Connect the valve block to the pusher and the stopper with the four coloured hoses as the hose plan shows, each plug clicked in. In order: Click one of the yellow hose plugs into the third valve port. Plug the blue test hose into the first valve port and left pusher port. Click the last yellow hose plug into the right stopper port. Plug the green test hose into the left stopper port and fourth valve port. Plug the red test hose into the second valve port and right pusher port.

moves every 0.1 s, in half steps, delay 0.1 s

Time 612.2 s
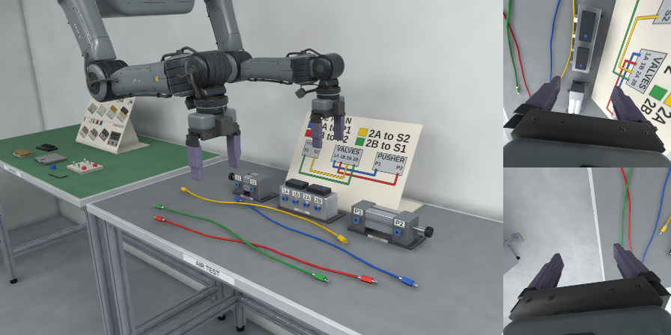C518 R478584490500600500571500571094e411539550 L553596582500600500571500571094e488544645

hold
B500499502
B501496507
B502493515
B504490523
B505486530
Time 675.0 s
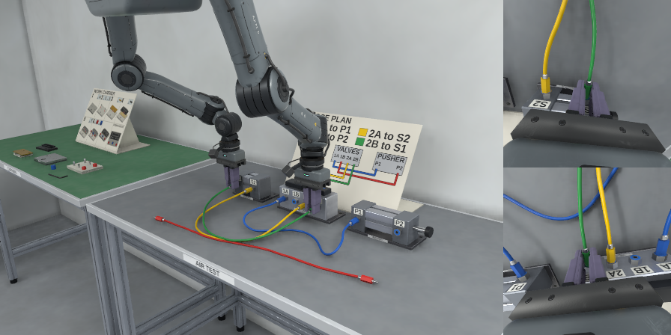C518 R539642568500600500429500571014e505543499 L479642628500600501430500571014e405541621

R500498500 L501500502
hold
L500500500
hold
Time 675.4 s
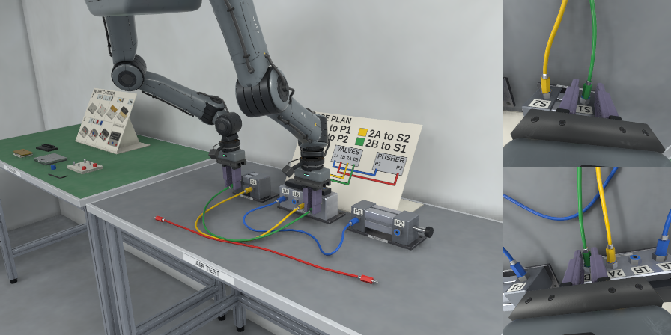C518 R539642568500600500429500571025e505543499 L479642628501600501430500571032e406541621

hold
R500496500 L500494500
R501476494 L493472497e483498504
R504456485 L483452490500496500500
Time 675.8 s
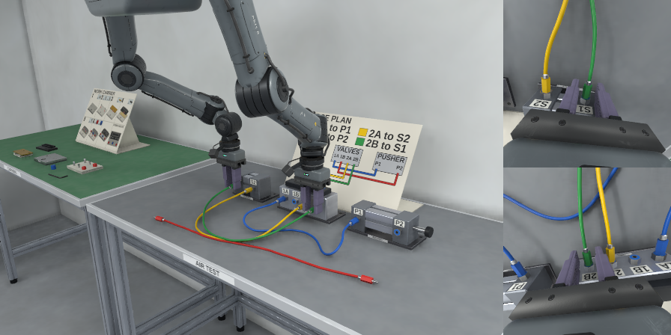C518 R539642568500600500429500571032e504543499 L479642628501600501430500571032e405541620

R510452459500506500500 L467450477500486500500
R515460435500514500500 L453460465498474501500
R515474428498524501500 L452476463498466501500
R514484434498532501500 L459488470500464500500
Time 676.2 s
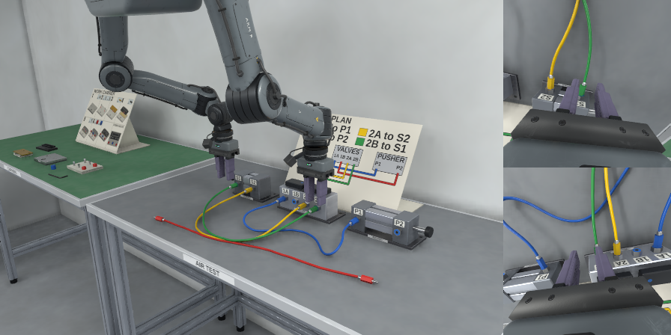C518 R541632560500600500433500574032e499545489 L473632624500600500423500564032e395541616

R514492441500534500500 L465494475500462500500
R514496444500534500500 L464496474500462500500
R513498446500532500500 L464498474500462500500
R512500447499532498500 L464500477500462500500
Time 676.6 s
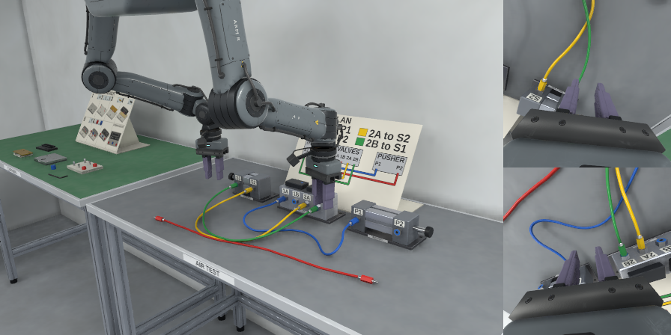C518 R544630546499600500454500589032e491546482 L464630617500600500408500540032e385540608

R512500447499534498500e481498477 L465500475500464500500
R512500447500534500500 L465500475500464500500
R512502447500534500500 L465502475500464500500e466486483
R512504447500534500500 L465502475500462500500
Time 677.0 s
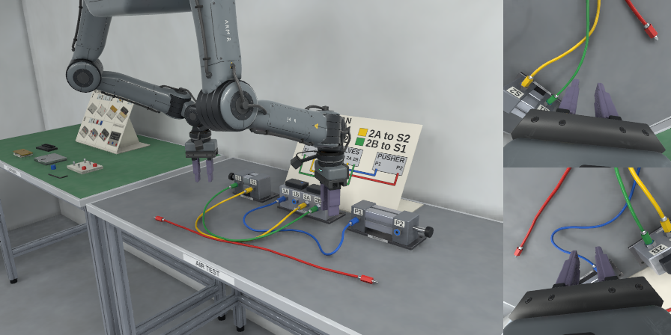C518 R547630535500600500477500597032e486546478 L456630612500600500401500512032e377538602

R512504447500532500500 L467502477500462500500
R512504447500532500500 L467504474500464500500
R512504447499534498500 L465504475500464500500
R513504449499534498500 L465504475500464500500
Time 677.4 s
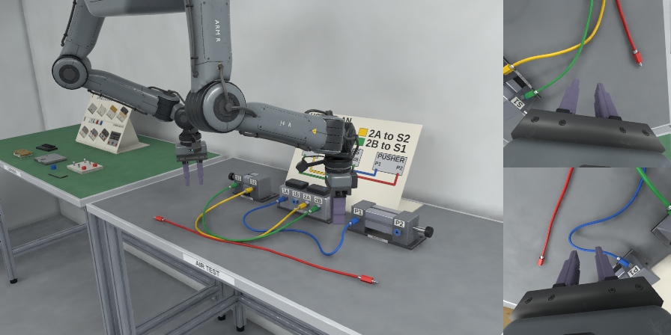C518 R549631523499600500503500600032e480546476 L449631607500600500401500483032e370535597

R512506447498532501500 L465506475500464500500
R512506447500532500500 L465506475500462500500e473482482
R512508447500534500500 L465506475500462500500
R512508447500534500500 L465506475500464500500
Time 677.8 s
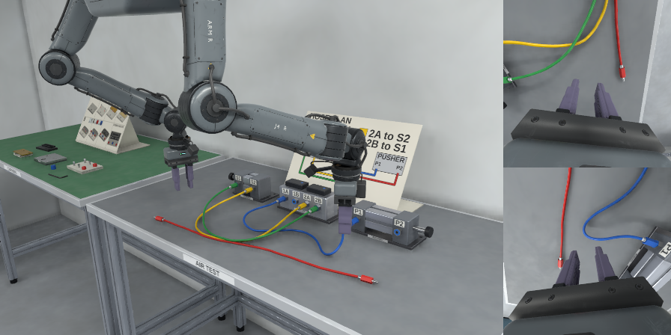C518 R552632511499600500528500596032e477545476 L441632601500600499410500456032e364531591

R513510446499532498500 L465508475500464500500
R513512442497530500500 L465510475500464500500
R513512442500524500500 L460512472500466500500
R513512446500518500500 L456514470503468500500e478480476
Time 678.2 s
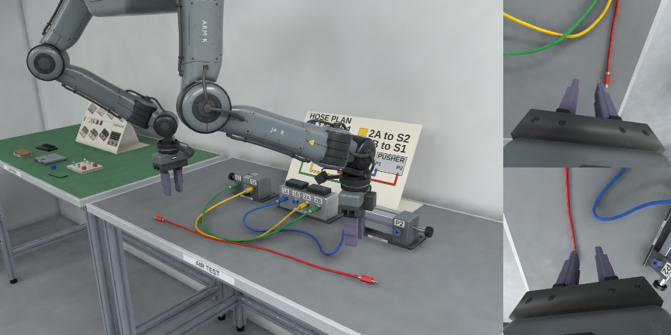C518 R555634499499600500551501586032e475545477 L433633596500600499426500433032e360527585

R510514456500510500500 L458516471503478500500e482482486
R508514467499504498500 L467516477500488500500e487486489
R507510478499502498500 L478514483e494492495
R502508486 L486512490
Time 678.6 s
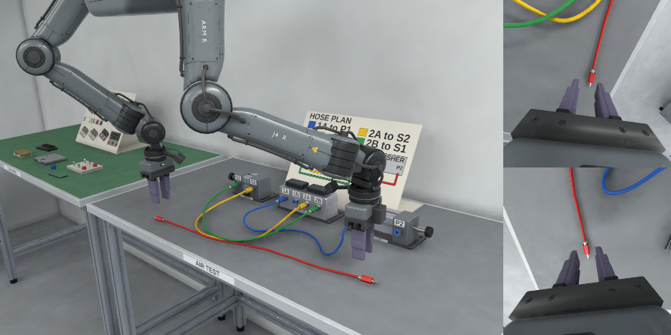C518 R557637489500600500559500581032e477545477 L425637590500600500439500421032e356523580

R504504495 L493506497500500500500
hold
hold
hold
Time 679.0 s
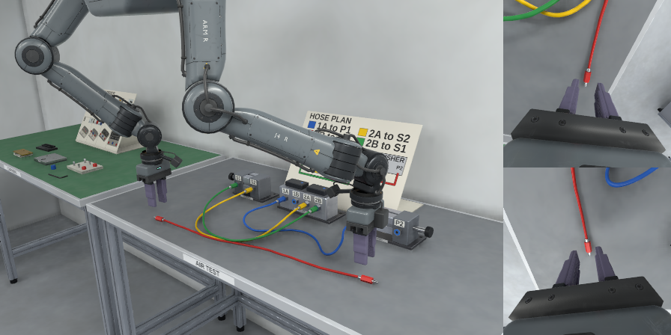C518 R558638488500600500559500581032e478545476 L423638588500600500439500420032e356523580

R500524500 L504522495
R503546500500502500500 L507544493
R504550499 L508552494500498500500
R503546500e531500492 L504548499
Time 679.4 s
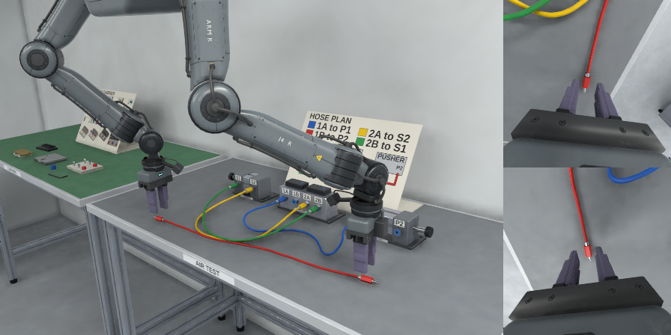C518 R558645488500600500560500580032e480545476 L424645587500600500440500420032e359526579

R500538500 L501536502
R499526498 L500524500
R500512500 L499514498
R500504500
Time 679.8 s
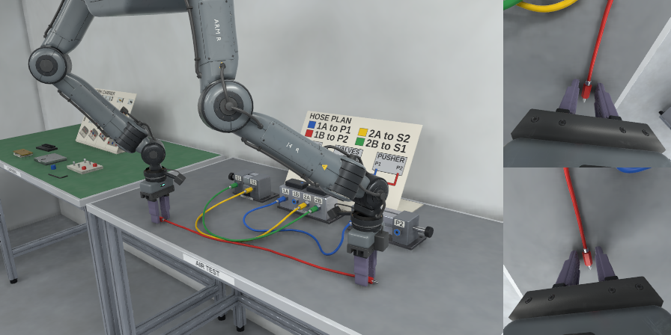C518 R558652488500600500560500580032e486545475 L424652587500600500440500420032e364530579

hold
R498500501500500500469 L501498502500500500469
hold
hold
hold
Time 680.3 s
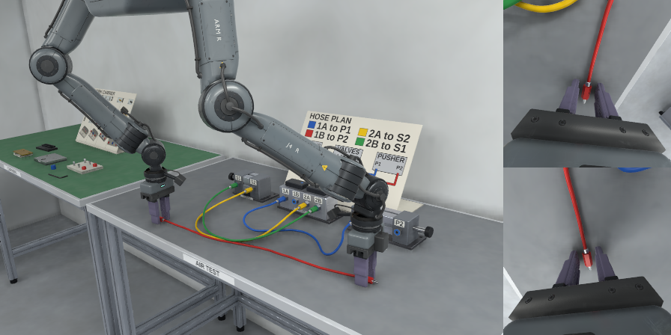C518 R558652488500600500560500580032e486545475 L424652587500600500440500420032e364530579

hold
hold
R500496500 L500496500
R501480502500498500500 L503474500e485490506
